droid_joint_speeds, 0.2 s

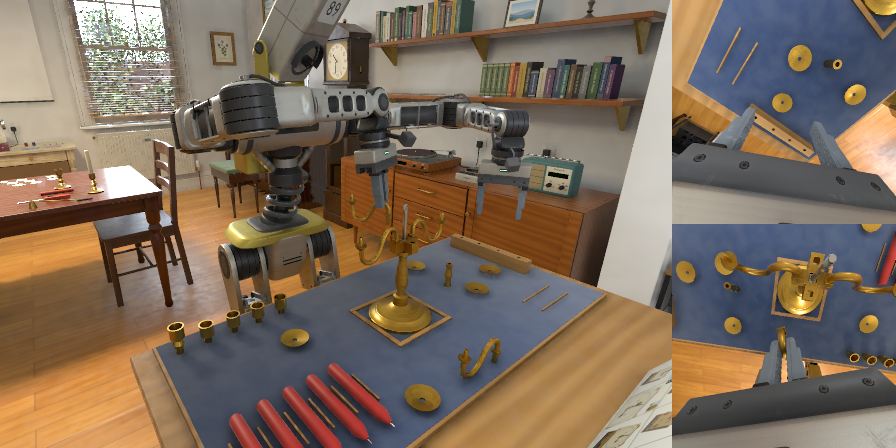R joints 101 1 -89 105 -88 87 80, 322 88 1064, 14 6 -99, 41 -91 0, 9. L joints 94 71 -94 101 -89 90 -33, 425 376 1013, 0 0 -100, -88 -48 0, 77. Torso joints 464. Base. Camera 941 -453 1316, -78 52 -35, 56 83 -1

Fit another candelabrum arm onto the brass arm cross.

[0.10, 0.19, -0.05, -0.35, 0.01, 0.13, 0.58, 1.00, 0.00, 0.00, 0.00, 0.00, 0.00, 0.00, 0.00, 0.30, 0.000, 0.000, 0.000, 0.00]
